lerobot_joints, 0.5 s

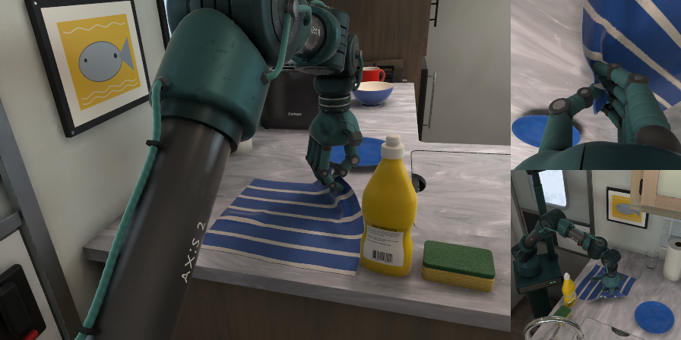R joints -38 39 73 0 68 -129, 544 406 968, 0 0 -100, -97 23 0, 0, tips 0 -1 140, 35 4 144, 12 11 146, -12 12 147, -35 4 143. Camera 104 -190 1331, 37 83 -41, 90 -44 -8
{"j1.pos": -37.8, "j2.pos": 39.0, "j3.pos": 73.4, "j4.pos": 0.1, "j5.pos": 67.9, "j6.pos": -128.9, "grip.pos": 0, "thumb_x.pos": 0.0, "thumb_y.pos": -1.5, "thumb_z.pos": 139.5, "index_x.pos": 34.5, "index_y.pos": 3.7, "index_z.pos": 143.7, "middle_x.pos": 11.5, "middle_y.pos": 11.1, "middle_z.pos": 146.4, "ring_x.pos": -11.5, "ring_y.pos": 12.0, "ring_z.pos": 146.6, "little_x.pos": -34.5, "little_y.pos": 3.9, "little_z.pos": 143.5}

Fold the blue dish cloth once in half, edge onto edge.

{"j1.pos": -40.6, "j2.pos": 38.0, "j3.pos": 70.4, "j4.pos": 0.4, "j5.pos": 71.6, "j6.pos": -107.7, "grip.pos": 0, "thumb_x.pos": 0.0, "thumb_y.pos": 8.8, "thumb_z.pos": 134.7, "index_x.pos": 34.5, "index_y.pos": 2.7, "index_z.pos": 143.7, "middle_x.pos": 11.5, "middle_y.pos": 1.6, "middle_z.pos": 143.5, "ring_x.pos": -11.5, "ring_y.pos": 1.4, "ring_z.pos": 143.3, "little_x.pos": -34.5, "little_y.pos": 1.6, "little_z.pos": 143.5}
